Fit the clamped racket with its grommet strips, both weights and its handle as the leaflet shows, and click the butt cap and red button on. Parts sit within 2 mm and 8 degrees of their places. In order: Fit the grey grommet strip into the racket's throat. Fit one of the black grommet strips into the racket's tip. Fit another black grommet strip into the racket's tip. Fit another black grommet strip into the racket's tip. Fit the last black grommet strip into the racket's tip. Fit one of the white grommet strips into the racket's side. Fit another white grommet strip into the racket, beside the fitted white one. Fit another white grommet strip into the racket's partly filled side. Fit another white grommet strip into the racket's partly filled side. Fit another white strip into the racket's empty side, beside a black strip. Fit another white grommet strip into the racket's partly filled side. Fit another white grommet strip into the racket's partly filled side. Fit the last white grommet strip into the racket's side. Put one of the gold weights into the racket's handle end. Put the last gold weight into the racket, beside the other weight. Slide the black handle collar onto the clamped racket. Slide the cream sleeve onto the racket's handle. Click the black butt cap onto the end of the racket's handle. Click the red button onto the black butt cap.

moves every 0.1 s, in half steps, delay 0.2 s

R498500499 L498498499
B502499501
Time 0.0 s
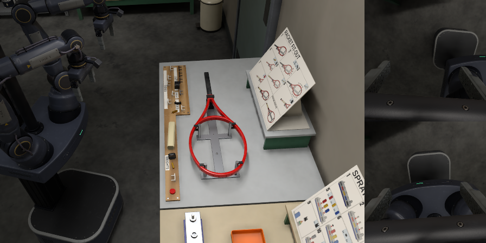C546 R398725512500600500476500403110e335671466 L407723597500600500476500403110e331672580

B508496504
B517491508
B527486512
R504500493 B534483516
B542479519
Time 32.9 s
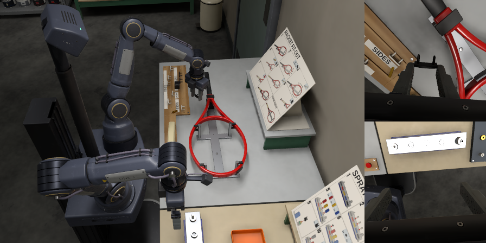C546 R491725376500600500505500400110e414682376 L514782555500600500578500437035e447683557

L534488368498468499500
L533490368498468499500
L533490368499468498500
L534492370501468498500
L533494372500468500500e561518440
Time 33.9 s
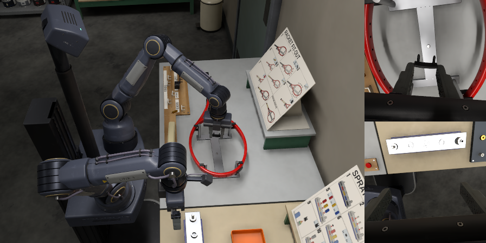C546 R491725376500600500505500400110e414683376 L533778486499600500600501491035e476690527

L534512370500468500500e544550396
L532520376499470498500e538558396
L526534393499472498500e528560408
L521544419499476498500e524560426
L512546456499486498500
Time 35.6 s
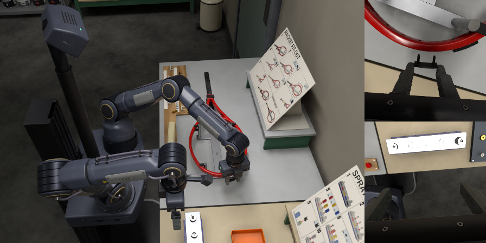C546 R491725376500600500505500400110e414683376 L544792444500600500596500529035e489710496

L497498503
hold
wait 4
L499498504
L498498508
L495498511
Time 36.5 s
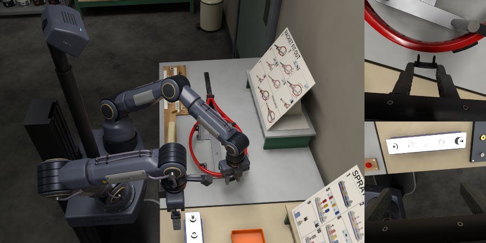C546 R491725376500600500505500400110e414683376 L544792444500600500596500529035e489710496

L495498513
L495498513
L495498513
L495500513
L494498515
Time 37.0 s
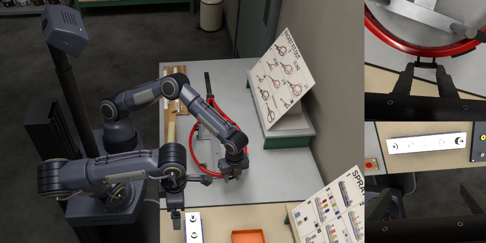C546 R491725376500600500505500400110e414683376 L543792447500600500596500529035e488708498

L495498513
L495498513
L495498511
hold
hold
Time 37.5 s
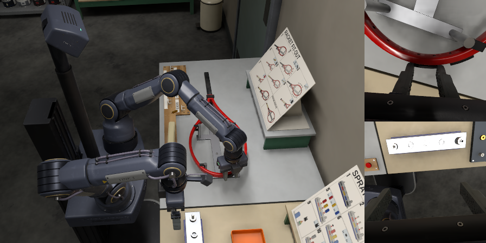C546 R491725376500600500505500400110e414683376 L542792450500600500596500529035e488706500

hold
L498498501500500500500
hold
hold
hold
L497498503500500500510
L497498503500500500506
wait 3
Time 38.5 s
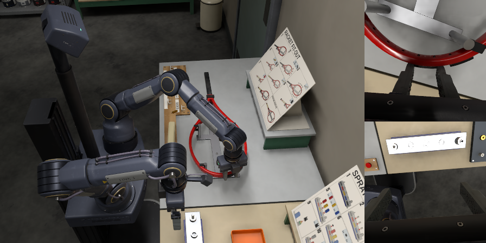C546 R491725376500600500505500400110e414683376 L542792450500600499596500529035e488706500

hold
L498492499
L499472498
L498454506500502500500
L492452531500508500500
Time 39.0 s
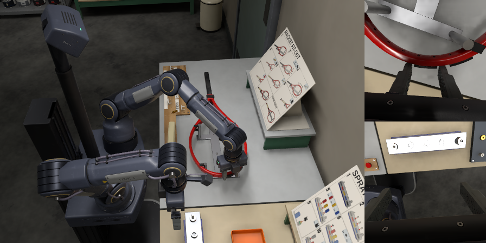C546 R491725376500600500505500400110e414683376 L542790450500600500596500529041e487705500

L482460561500516500500
L473470594500524500500
L466478615500530500500
L463486627500534500500e463456600
L463492625502534501500e461466595
